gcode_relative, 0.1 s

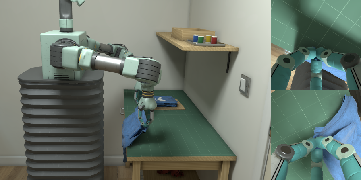R 427 -74 122, 1 0 -100, -55 84 -1, 0, tips 0 -5 147, 6 2 148, -7 6 146. L 424 260 121, 1 0 -100, 88 -48 1, 0, tips 0 7 146, 5 -3 148, -10 -5 146. Base. Camera 277 -1345 672, 6 96 -28, 100 -6 3

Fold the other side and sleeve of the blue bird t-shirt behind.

T1 G91 G1 X11.1 Y0.0 Z-2.9 A-0.4 B-0.8 C0.0 S36.7
T2 G91 G1 X11.1 Y-0.2 Z-2.6 A-0.5 B-0.9 C0.0 S31.5
